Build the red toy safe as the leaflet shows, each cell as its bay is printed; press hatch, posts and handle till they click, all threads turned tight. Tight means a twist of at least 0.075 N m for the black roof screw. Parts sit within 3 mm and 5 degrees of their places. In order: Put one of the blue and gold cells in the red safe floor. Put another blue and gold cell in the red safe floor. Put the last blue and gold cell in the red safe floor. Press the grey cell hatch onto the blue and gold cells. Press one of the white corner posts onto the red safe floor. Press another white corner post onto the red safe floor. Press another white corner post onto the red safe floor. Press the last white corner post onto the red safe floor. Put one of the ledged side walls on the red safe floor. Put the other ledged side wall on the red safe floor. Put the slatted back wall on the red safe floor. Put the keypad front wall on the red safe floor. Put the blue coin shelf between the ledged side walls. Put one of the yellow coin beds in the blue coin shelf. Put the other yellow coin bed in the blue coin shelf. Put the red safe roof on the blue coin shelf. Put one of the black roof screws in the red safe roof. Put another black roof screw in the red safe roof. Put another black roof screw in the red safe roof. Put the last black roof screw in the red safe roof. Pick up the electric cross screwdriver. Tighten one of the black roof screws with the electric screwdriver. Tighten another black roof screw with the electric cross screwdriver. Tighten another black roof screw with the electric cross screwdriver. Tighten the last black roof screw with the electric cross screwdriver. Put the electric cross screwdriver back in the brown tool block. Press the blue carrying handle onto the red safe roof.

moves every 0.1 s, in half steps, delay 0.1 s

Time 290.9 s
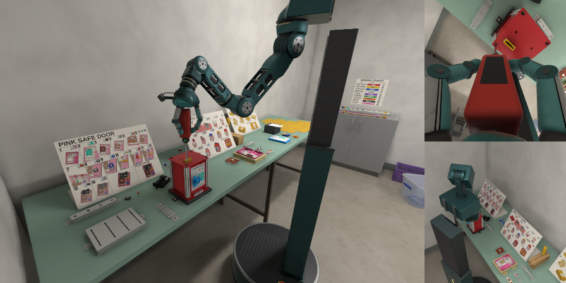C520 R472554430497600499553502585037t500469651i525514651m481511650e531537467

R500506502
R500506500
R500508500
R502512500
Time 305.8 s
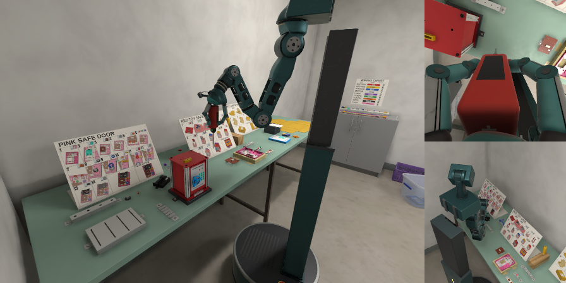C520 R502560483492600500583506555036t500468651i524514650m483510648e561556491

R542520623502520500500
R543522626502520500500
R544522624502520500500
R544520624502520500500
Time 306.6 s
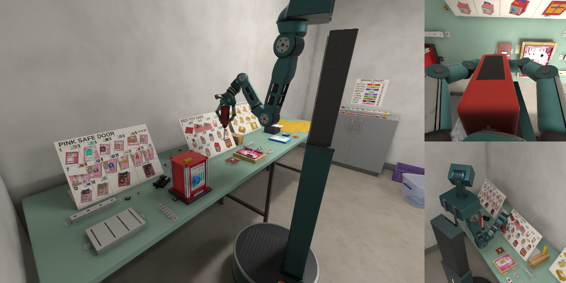C520 R519569532491600502595508530036t500468651i524514650m483510648e574558501

R547514627502518499500
R548514625502516499500
R548512625500516498500
R548512625500516498500
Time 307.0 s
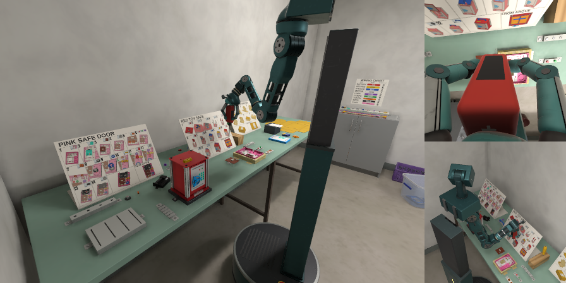C520 R530573562492600504598507516036t500468651i524514650m483510648e573555513

R548512625502516499500
R546514624502514499500
R545514626502514499500
R542516623502514499500
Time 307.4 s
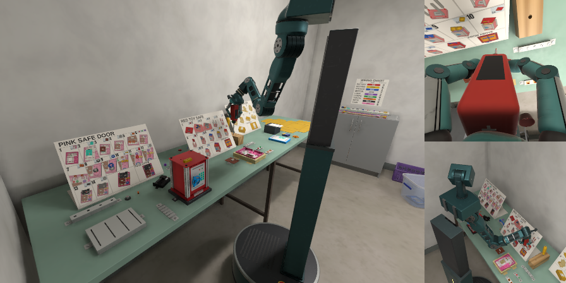C520 R540577588494600504600506505036t500468651i524514650m483510648e575549529

R537518610502514499500
R528518589504510501500m535480472
R515518555504506501500
R504514526
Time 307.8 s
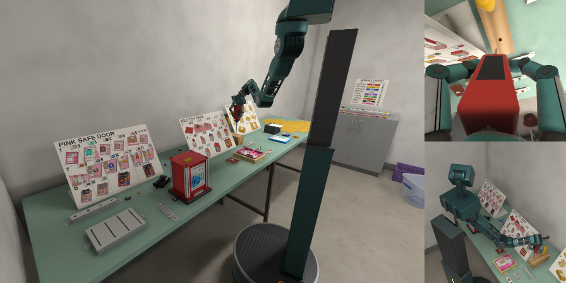C520 R547581609494600504600506496036t500468651i524514650m483510648e577540543

R500508508
hold
hold
hold
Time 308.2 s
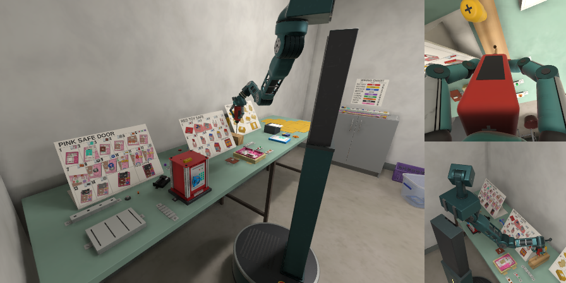C520 R549584614494600506600506495036t500468651i524514650m483510648e577539545

hold
R496502499500504502500
R494506499499506504500
R494510499
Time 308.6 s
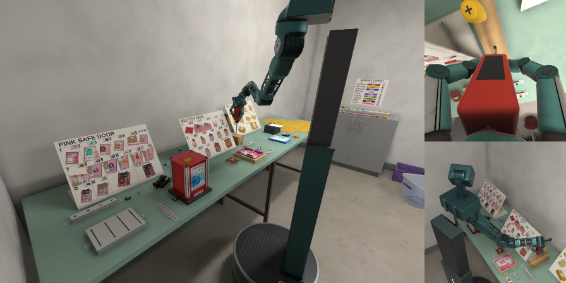C520 R549584614494600506600507494036t500468651i524514650m483510648e577539545

R498510500500502502500
R500512500
R500514498
R500518498
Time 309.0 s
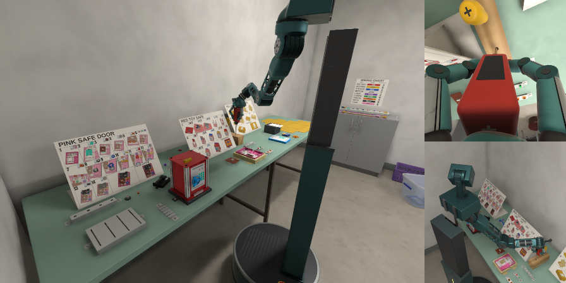C520 R548586614492600505599508492036t500468651i524514650m483510648e577539545

R500520500
R500520500
R500518500
R500520498
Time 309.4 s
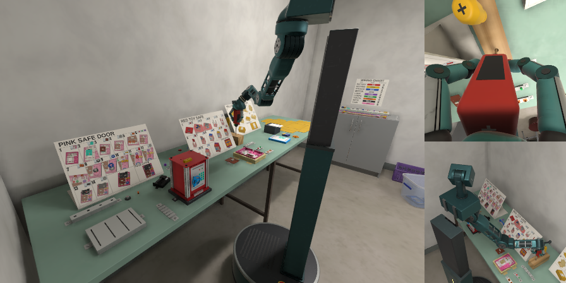C520 R548591614492600505599508492036t500468651i524514650m483510648e577539544

R500520498
R500522498
R500520500
R500520500
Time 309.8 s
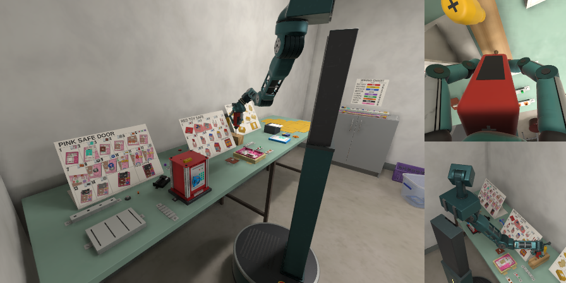C520 R548596614492600505599508492036t500468651i524514650m483510649e577540544

R500518500
R500518500
R500520500t500527488i469482481m528484480
Rt500510497i488493495m511494495
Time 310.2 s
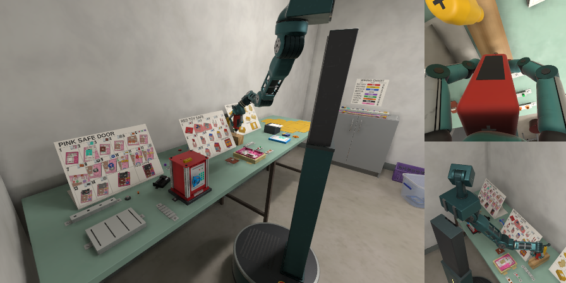C520 R548601614492600505599508492036t500468651i524514650m483510649e577539544

Rt500499500i500500501m500500501
R500496498t500499500i501500500m499500500
R499496498t500499500i501501500m499501500
R498496500t500499499i501501499m499501499
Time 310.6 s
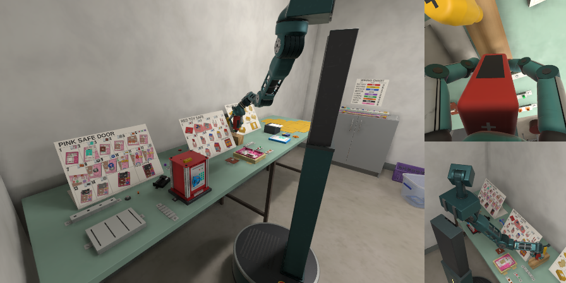C520 R548602614492600505599508492041t500465652i526515651m482511650e577539544

Rt500496500i504502500m494503501
Rt500494501i506503501m488507502
Ri506503501m488507502
R500498498t500498501i504502501m491505502
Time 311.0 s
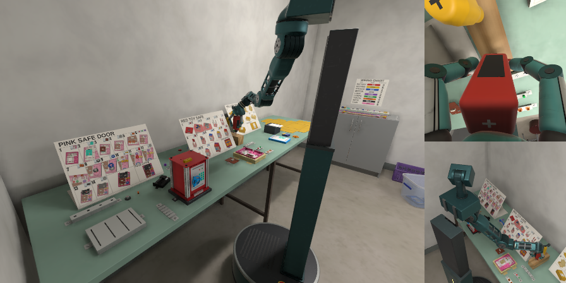C520 R548601614492600505599508492050t500462651i529517651m477514650e577539544

R500484500t500502500m495503501
R500464500t500502500
R500434500
R500412498
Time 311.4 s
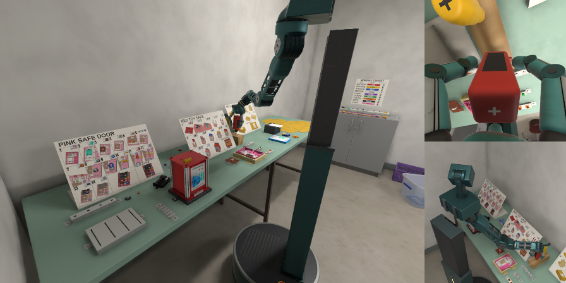C520 R548598614492600506599508492060t500461652i533519652m468519652e577540544

R500408500
R499418498t500502500i498499500m502499500
R490440483500496498500t500508500i493496500m507496500
R478460464501488496500t500503500i499499500m501500500
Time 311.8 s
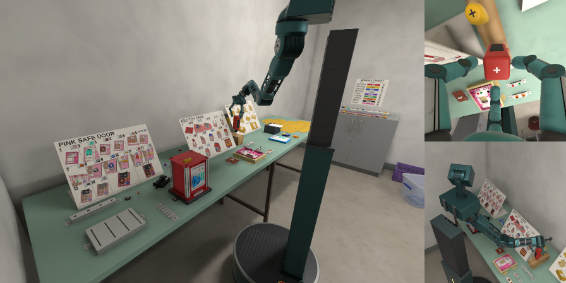C520 R548580614492600506599508491059t500462652i533519652m467519652e577539545

R461478433501476496500t500510497i487493496m512493496
R445490406501466494500t500501500i499499500m501499500
R436510390501462494500t500503501i497498501m502499501
R433526385499460496500t500501502i500500502m500500502
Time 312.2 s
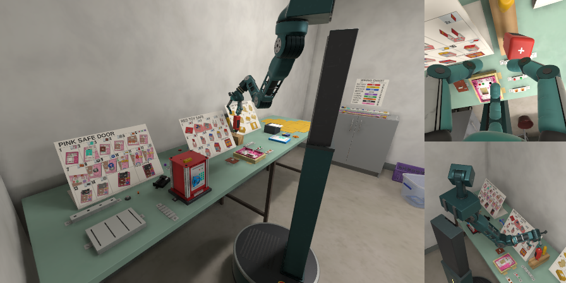C520 R540574601494600507600505507041t500470651i524514650m476514650e573543539

R433538385499460496500t500503501i498499501m502499501
R435542387499460496500t500513495i484490493m516491493
R436544390497460497500t500502500i499499500m501499500
R436544390497460497500
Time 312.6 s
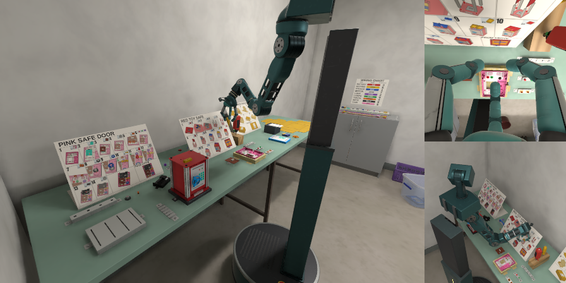C520 R528579580496600506595502532040t500472653i524514652m476514652e569551524

R436546390499460498500
R436546390499460498500
R437544388497460497500
R437546388496460499500
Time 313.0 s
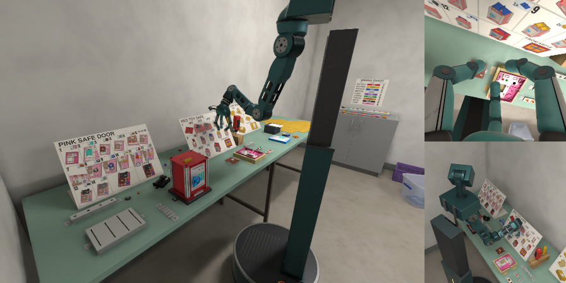C520 R514590553498600504579499561037t500473653i523513652m477513652e567555512

R438546390498460500500
R436546390498460500500
R436546390496460499500
R436546390496460499500
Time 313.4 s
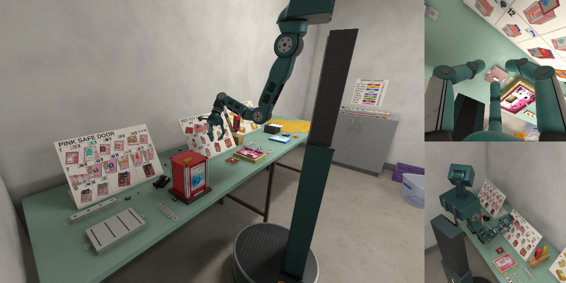C520 R501600529499600503558499582038t500473653i523513652m476514652e564556504

R438544392496460499500
R439542396498462500500
R451534416498468500500
R464524438498478500500
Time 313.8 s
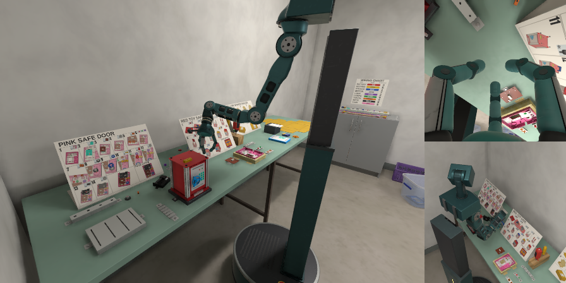C520 R488610506500600501532499595038t500473653i523513652m476514652e556554500

R479512468498488501500
R492504490498496501500
hold
hold
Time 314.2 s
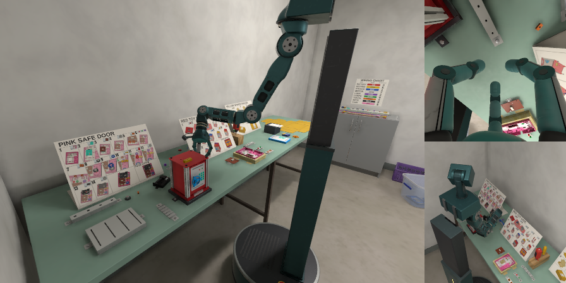C520 R483613498501600500521499598038t500473653i523513652m476514652e551552498

hold
hold
B504500500
B516500499
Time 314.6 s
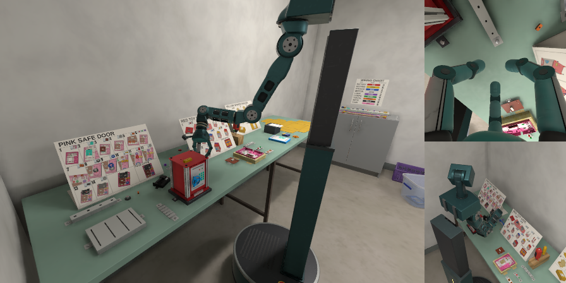C520 R483613498500600500521500598038t500473653i523513652m476514652e551552498

B532500496
B545499491
B552499489
B551499491
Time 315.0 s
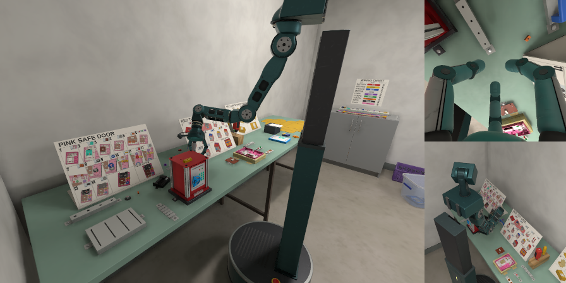C520 R474612502500600500521500598038t500473653i523513652m476514652e540552503

B544499492
B530499493
B514499496
hold
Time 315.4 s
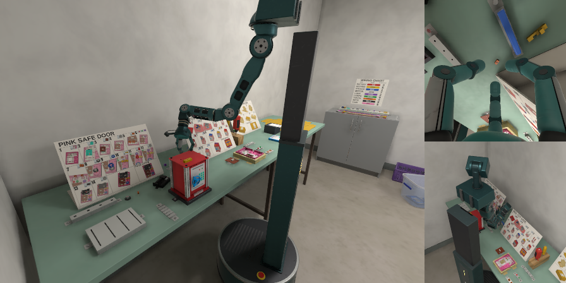C520 R456614514501600500523500597038t500473653i523513652m476514652e524552513

hold
R502498499
hold
hold
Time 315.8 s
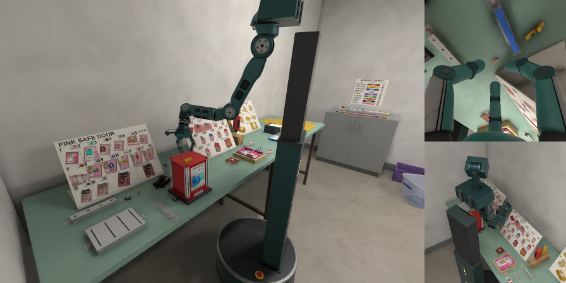C520 R457613514500600500523500597038t500473653i523513652m476514652e524552514

hold
hold
hold
hold
